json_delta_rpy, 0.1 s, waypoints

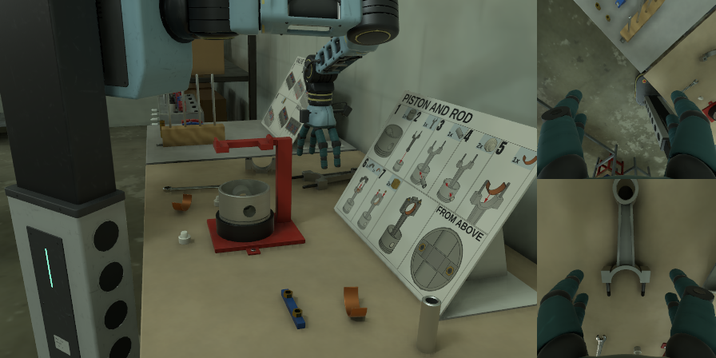R 440 -261 76, -1 0 -100, -56 -83 0, 112, tips 19 -64 131, 19 64 131, -19 64 131, -19 -64 131. L 377 345 422, 0 0 -100, 0 -100 0, 112, tips 19 66 131, 19 -66 131, -19 -66 131, -19 66 131. Base. Camera -616 -765 416, 80 50 -33, 53 -85 0

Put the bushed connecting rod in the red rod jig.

{"right": {"position": {"x": -0.4, "y": -0.9, "z": -11.9}, "rotation": {"roll": 0.0, "pitch": -0.5, "yaw": 0.8}, "thumb": {"thumb_x": 0.0, "thumb_y": -0.1, "thumb_z": 0.7}, "index": {"index_x": 0.0, "index_y": 0.3, "index_z": 0.0}, "middle": {"middle_x": 0.0, "middle_y": 0.3, "middle_z": -0.1}, "ring": {"ring_x": 0.0, "ring_y": -0.4, "ring_z": -0.1}}, "left": {"position": {"x": 0.2, "y": 0.4, "z": -0.2}}, "base": {"forward": -0.3, "left": 0.1, "turn_left": 0.0}}
